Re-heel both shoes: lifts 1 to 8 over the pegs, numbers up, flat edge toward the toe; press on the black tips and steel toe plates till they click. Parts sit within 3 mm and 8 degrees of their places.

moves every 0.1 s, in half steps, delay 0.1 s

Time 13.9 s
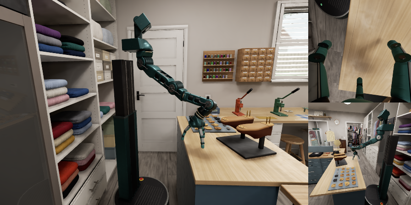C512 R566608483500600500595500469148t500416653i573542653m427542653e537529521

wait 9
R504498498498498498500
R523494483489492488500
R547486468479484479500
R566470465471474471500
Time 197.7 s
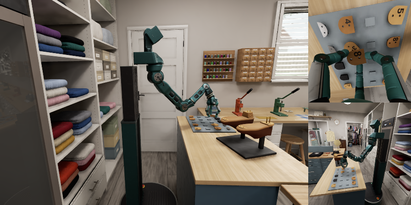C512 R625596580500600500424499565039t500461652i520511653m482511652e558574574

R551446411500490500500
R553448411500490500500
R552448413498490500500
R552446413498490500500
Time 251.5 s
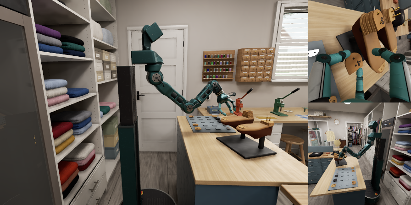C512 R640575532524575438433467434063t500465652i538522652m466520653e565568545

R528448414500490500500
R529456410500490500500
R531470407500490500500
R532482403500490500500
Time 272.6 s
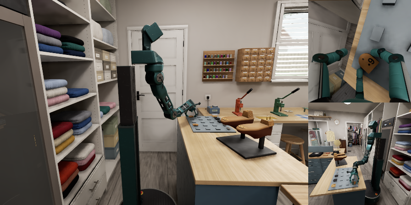C512 R596615649518583553474556421068t500457652i535520652m463521653e533586561

hold
Ri493496500m502499500
Rm513493499
hold
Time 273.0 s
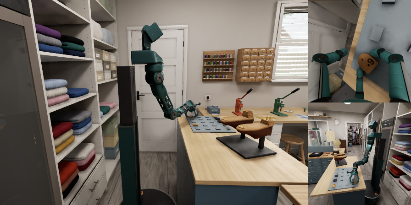C512 R596615649518583553474556421067t500457652i534520652m463521653e533586560

hold
Ri497498500
Ri494496499
Ri491495498
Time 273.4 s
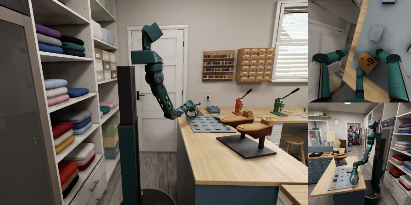C512 R596615649518583553474556421059t500457652i532518653m471517653e533586560

R500502500i488493497
Ri487492496m505497499
Ri486492495
hold
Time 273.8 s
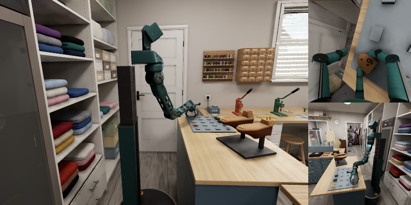C512 R596615649518583553474556421058t500457652i529516653m469518653e533586560

hold
hold
R504472491
R510446478500502500500
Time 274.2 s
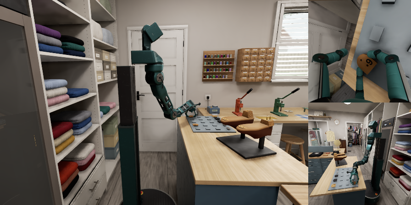C512 R596615649517583553474556421058t500457652i527515652m467519654e533586560

R523442448502506500500
R534454420500510500500
R540462405500512500500
R542462405500514500500
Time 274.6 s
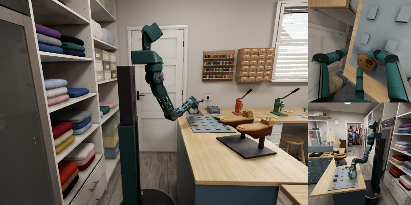C512 R601604636520583552470556423058t500457652i526515652m466519654e534587557

R542466405500514500500
R542466407498516500500
R542466407498518501500
R542464407500518502500
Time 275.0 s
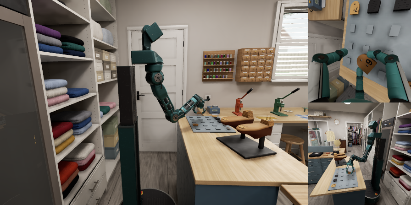C512 R610597616526583549462556426058t500457652i526515652m466519654e535589549

R542464405500518500500
R542464405498520500500
R542464405498520500500
R542464407500520500500
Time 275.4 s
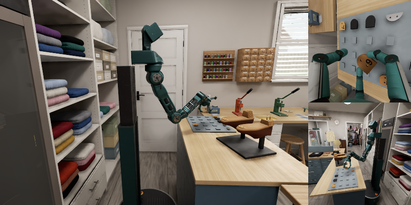C512 R619589596532583545452556432058t500457652i526515652m466519654e539588544

R540466405500522500500
R540466405498522500500
R542466405498522500500
R542466407498522500500
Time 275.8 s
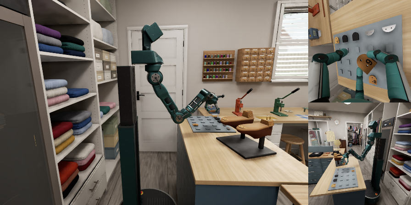C512 R628582576539583540442556440058t500457652i526515652m466519654e544586538

R542464405500522500500
R542464407500522500500
R542466407500522502500
R540466407498522500500
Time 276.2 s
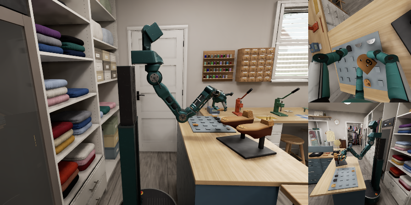C512 R637574556545583533433556450058t500457652i526515652m466519654e550582531

R540464405498522500500
R542464405498520500500
R542464405498520500500
R542466405500520500500
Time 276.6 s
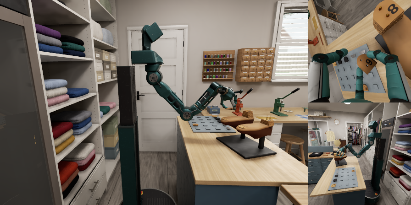C512 R646567535549584525426555461058t500457652i526515652m466519654e557576523

R542470405500520500500
R543478403498518500500
R543486402498518500500
R544494400498516500500
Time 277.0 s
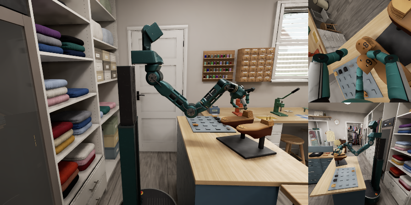C512 R655562515551584518422555471058t500457652i526515652m466519654e564568515

R543498402499514498500
R543500403500514498500
R538502413500512500500
R530504429498510500500
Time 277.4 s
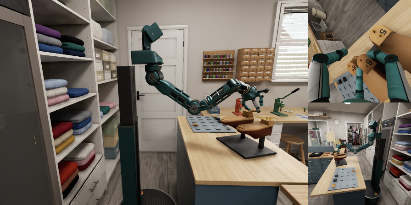C512 R663561497553584514419555478058t500457652i526515652m466519654e567560505

R518502459
R505500487
hold
hold
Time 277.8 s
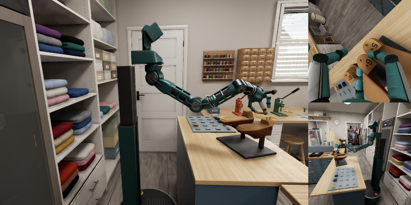C512 R667562486554584511418555481058t500457652i526515652m466519654e569555501

hold
hold
R515504483506502501500
R529506466510504502500
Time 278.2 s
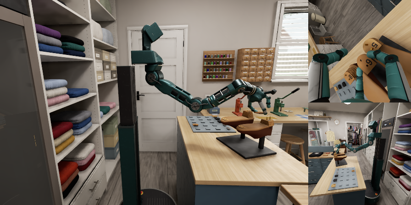C512 R667562487554584511419555481058t500457652i526515652m466519654e569555501

R536506455512506503500
R533506459512506503500
R519508474
R506508491
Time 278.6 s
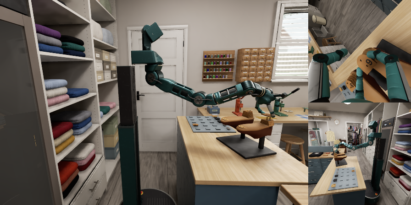C512 R674563478552584516417554489058t500457652i526515652m466519654e572544496

R500508500
R500508502
R500512502
R500512500
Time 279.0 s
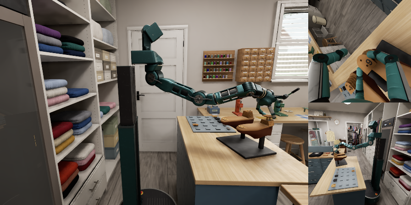C512 R674565478552584516417554489058t500457652i526515652m466519654e573543496

hold
R500502500
hold
hold
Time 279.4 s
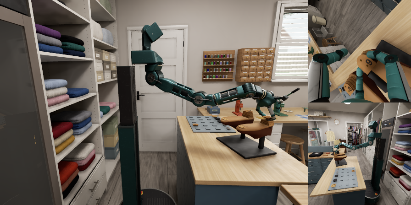C512 R674567478553584516417554489058t500457652i526515652m466520654e572544496

R500508500
R500516500
R500518500
R500514500
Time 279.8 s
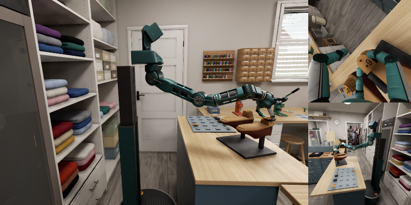C512 R674568478553584516417554489058t500457652i526515652m466520654e572544496

hold
hold
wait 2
Rt500516500i511506500m494503500
Ri510506499m491505500
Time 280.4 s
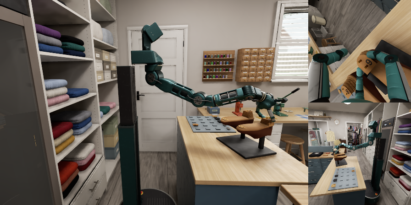C512 R674570478553584516417554489058t500457652i525515651m466520654e572545496

Ri510506499m489506500
Ri509505500m494503500
Ri503502501m501499499
Ri500500502m504498499
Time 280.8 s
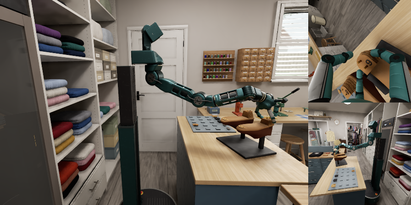C512 R674570478552584516417554489062t500473652i536521651m457525654e572545496

Rm504498499
Ri498499501
R500500500
hold
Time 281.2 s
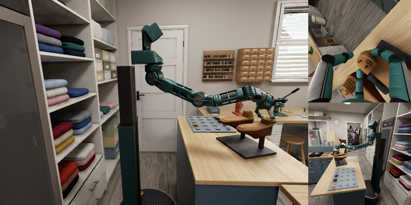C512 R674570478553584516417554489059t500473652i536521653m461523653e572545496

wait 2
R496472499
R486444497498498501500
R456438485490496500500
R426454473482496500500
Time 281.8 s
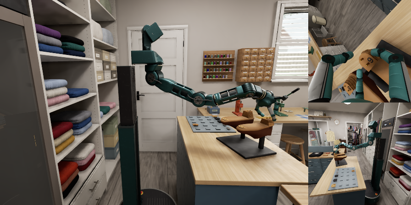C512 R673565477552584515417554488059t500473652i536521653m461523653e572544496

R407466467475494500500
R405468468471490501500
R409472469468490502500
R411474469467490502500
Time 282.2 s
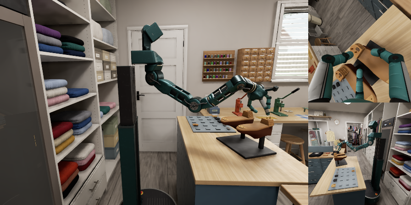C512 R656556471553585504418552476059t500473652i536521653m461523653e565554493

R413476470467490502500
R413476470467488502500
R411474469465488501500
R409474469465490500500
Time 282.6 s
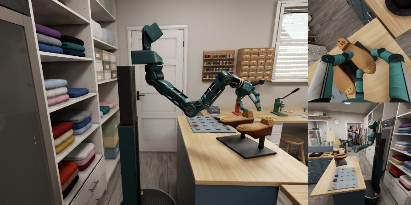C512 R638550464553584487420543458059t500473652i536521653m461523653e559560490

R409472469469490501500
R409474467473492501500
R419476469477492502500
R432480475483494502500
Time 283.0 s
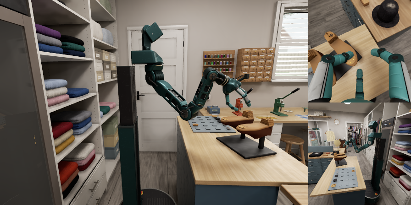C512 R619544457555579471424533444059t500473652i536521653m461523653e551563485

R460488486
R485496494498500501500
R500500500
hold
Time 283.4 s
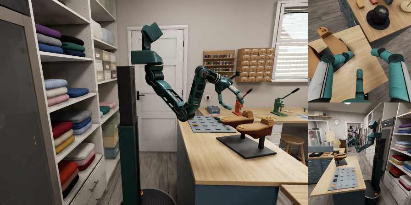C512 R609542454555577467425528440059t500473652i536521653m461523653e547563482

hold
hold
R498500500
R498500500
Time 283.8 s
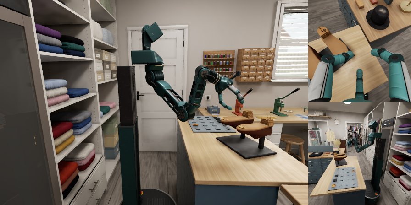C512 R609542454555577466425527440059t500473652i536521653m461523653e548563482

hold
hold
hold
B500500503
B499500509
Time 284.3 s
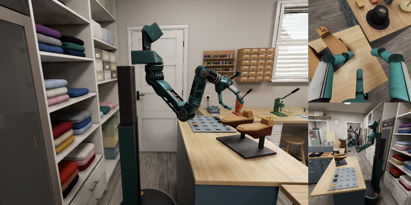C512 R609542454554577466425527440059t500473652i536521653m461523653e548563482

R500500500 B499500518
B498500525
R501500502 B498500532
B497500538
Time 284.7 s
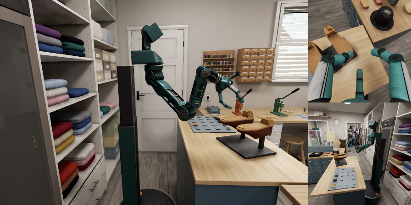C512 R613542461556577469428527436059t500473652i536521653m461523653e549563484

B497500545
R499500502 B496500550
B496500556
R499500502500498500500 B496500562
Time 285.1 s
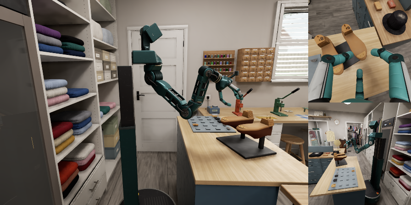C512 R620542480560577477437527427059t500473652i536521653m461523653e554563494

B496500567
B495500571
B494500574
R499498502 B494500578
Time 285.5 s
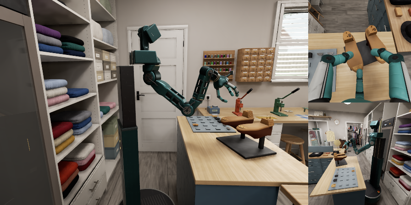C512 R626542508563577490454527416059t500473652i536521653m461523653e558563508

R499498502 B494500582
B494499585
B494499586
B494499588
